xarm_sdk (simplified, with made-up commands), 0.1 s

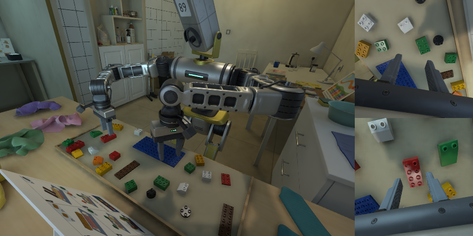R 421 -285 60, 0 0 -100, -16 -99 0, 46. L 468 94 140, 0 0 -100, 79 -61 0, 46. Base. Camera 802 302 493, -76 -43 -49, -51 86 5
right.set_servo_cartesian([420.6, -285.1, 60.2, -179.8, 0.1, -9.1])
right.set_gripper_position(357)
left.set_servo_cartesian([468.2, 94.3, 139.8, 180.0, -0.1, 52.6])
left.set_gripper_position(356)
base.move(0.0, 0.0, 0.0)

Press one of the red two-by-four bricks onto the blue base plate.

right.set_servo_cartesian([420.6, -285.1, 60.3, -179.8, 0.1, -9.2])
left.set_servo_cartesian([468.7, 119.6, 106.7, 180.0, -0.2, 71.6])
